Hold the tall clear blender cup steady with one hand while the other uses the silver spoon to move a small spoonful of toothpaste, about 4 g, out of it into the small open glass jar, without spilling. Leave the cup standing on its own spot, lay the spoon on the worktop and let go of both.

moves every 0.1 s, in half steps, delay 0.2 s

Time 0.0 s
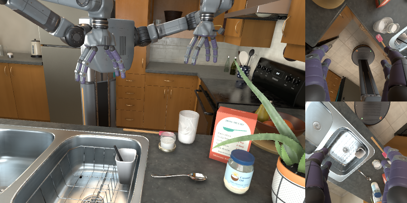C519 R452542453500600500575500566151t522413676i522587676m478587676r478413676e349465473 L561528506500600500425500434151t522588676i522412676m478412676r478588676e567480611

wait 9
Rt500501500i500499500m500499500r500501500 Lt500499500i500501500m500501500r500499500
R496504500500498500500t500509500i500491500m500491500r500509500 L498502498498502500500t500491500i500509500m500509500r500491500
R490508497t500512500i500488500m500488500r500512500 L496504498494502497500t500488500i500512500m500512500r500488500
R482514496500496500500t500511500i500489500m500489500r500511500 L494508496488504497500t500489500i500511500m500511500r500489500
R474520494500492500500t500507499i500490499m500490499r500510499 L493512493484508495500t500493500i500511500m500511500r500489500
R467528491500490498500t500505500i500489500m500489500r500511500 L491516489480510494500t500495500i500511500m500511500r500489500
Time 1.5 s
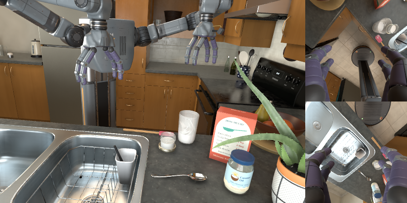C519 R451543452500600500574500567134t522423676i522577676m478577676r478423676e348466473 L561529506501600497424499435135t522577676i522423676m478423676r478577676e567481612

R463534489500488498500t500505500i500489500m500489500r500511500 L489518487478512494500t500495500i500510500m500510500r500490500
R459542484498486500500t500507500i500488500m500488500r500512500 L487522485475512492500t500494500i500504500m500504500r500496500
R458548480498484500500t500508500i500489500m500489500r500511500e467548509 L487526483471514489500t500493500i500503500m500503500r500497500
R462550481498482500500t500508500i500489500m500489500r500511500e471530516 L487526485469516489500t500497500i500511500m500511500r500489500
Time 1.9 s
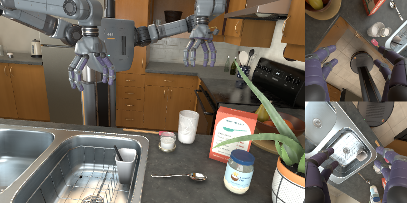C519 R443550450501600500568499573113t522431676i522563676m478563676r478437676e340476473 L559533503505598481419493442114t522569676i522435676m478435676r478565676e568484618

R468550479498480500500t500508500i500488500m500488500r500512500 L487526485469514491500t500501500i500502500m500502500r500498500
R476552474498480500500t500509500i500488496m500488496r500512496 L489530485469514491500t500498500i500504500m500504500r500496500
R483554468498480500500t500509500i500488489m500488489r500512489 L489534485469516491500i500496500m500496500r500504500
R495556465498480500500t500509500i500487481m500487481r500513481 L489538483469516491500
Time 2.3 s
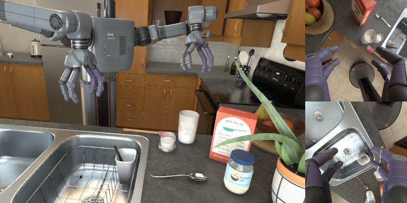C519 R435562445502600499557499582088t522442676i522549676m478549676r478451676e333484476 L556539498509591459413487453105t522566676i522441676m478441676r478559676e568490628

R505554464498478498500t500510497i500489485m500489485r500511485 L487540483469514491500
R515550463500478498500t500512489i500490491m500490491r500510491 L487544483469514491500
R523544464498480498500t500512484i500490497m500490497r500510497 L489548485469516489500
R527534470498484500500t500512484i500494499m500494499r500506499 L493542489475512492500
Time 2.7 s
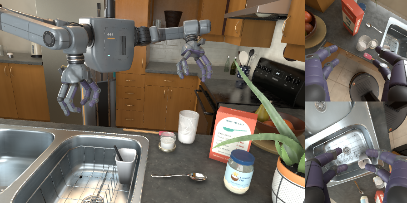C519 R435574437504600499543499590058t522455674i522532657m478532657r478468657e334489473 L554547493509578437407484467105t522563676i522438676m478438676r478562676e566498638

R524524478498490500500t500510491i500495500m500495500r500505500e516634481 L493532491480508494500
R522520480498492500500t500508496e521604488 L493528491484508497500
R528520478498490500500t500506499e529582486 L495532492482510494500
R538524473498486500500t500505500 L495544490477512492500
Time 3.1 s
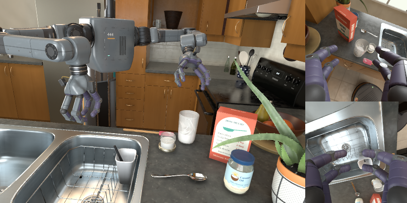C519 R439581431504600500533499594037t522469657i522525656m478525656r478475656e337515467 L552554491507566425404485477105t522563676i522438676m478438676r478562676e564504645

R551528470498484498500t500504500 L493554485471514491500
R555528469498486498500 L493564485469514491500
R553522472498488500500 L493562487473512492500
R538514481498492500500 L493546491480510494500
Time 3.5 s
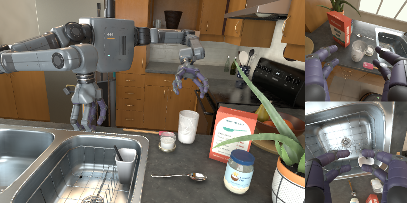C519 R449587425506600500522499597027t522476656i522523656m478523656r478477656e346533464 L550564487502549413401488490105t522563676i522438676m478438676r478562676e564508647

R521508490498494500500 L494530496488506497500
R515504493 L496524498490504497500
R515504493498496498500 L496522498492504497500
R517506491 L498524496492504497500
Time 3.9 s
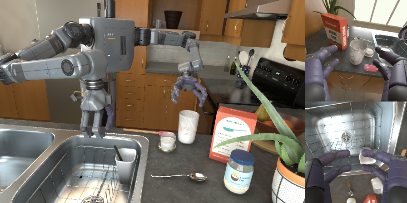C519 R457590421506600500516499599027t522477656i522523656m478523656r478477656e356542461 L548573485498537407400491498105t522563676i522438676m478438676r478562676e564512645

R517508489500496500500 L498524496492504497500
R517506489 L498524498492504497500
R519504492498498500500 L500522496492504497500
R519504494498496500500 L498524498492502497500
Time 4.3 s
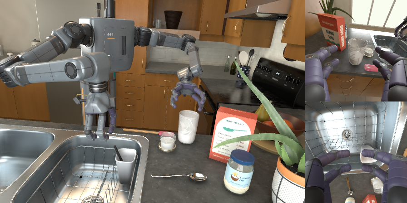C519 R460591419506600500514499599027t522477656i522523656m478523656r478477656e360544460 L548578484496531405400493502105t522563676i522438676m478438676r478562676e564518645

R521506492 L498524498492502497500
R521506490500496498500 L500528498492504497500
R521506490 L500524496490504497500e492536501
R527506488498496500500 L498528496490504497500e488544501
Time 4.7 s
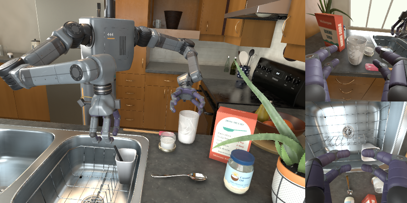C519 R465593417506600500511500599027t522477656i522523656m478523656r478477656e365546458 L547584483494525403400495505105t522563676i522438676m478438676r478562676e563526645

R542510481498494500500 L496540496488506497500e490546495
R556514475 L498540496488506497500e493540489
R564516473500496500500 L500534496490504497500e495528490
R564514473 L500520498494502497500e497516492
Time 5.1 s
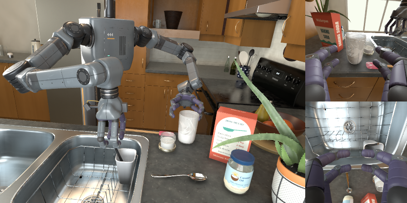C519 R472595413507600500507500600027t522477656i522523656m478523656r478477656e372549457 L546591482490518402401498510105t522563676i522438676m478438676r478562676e561534644

R562512475 L500508500e498508496
R562510475 Le500502498
R562510475
R564510475
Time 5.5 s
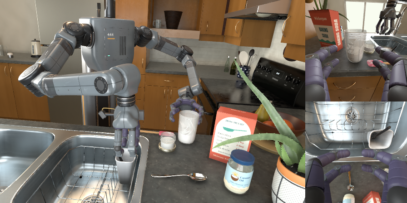C519 R486598407506600501506499600027t522477656i522523656m478523656r478477656e388551455 L547595482489514402401500511105t522563676i522438676m478438676r478562676e560538642

R564510475
R562508477
R556508479 L498500500
R548506482
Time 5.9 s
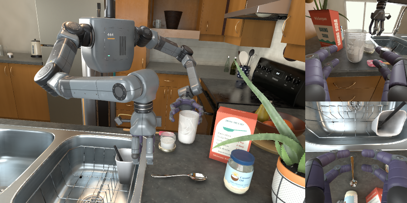C519 R499600402506600501506499600027t522477656i522523656m478523656r478477656e404549454 L547595482489514402401500511105t522563676i522438676m478438676r478562676e560538642

R539504485
R531504487
R521502492
R512502495
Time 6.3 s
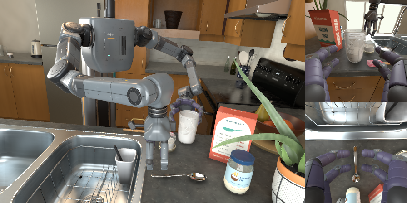C519 R510602398506600501506499600027t522477656i522523656m478523656r478477656e417545454 L546595482489514402401500511105t522563676i522438676m478438676r478562676e560538642

hold
hold
hold
R500506500 L501502494
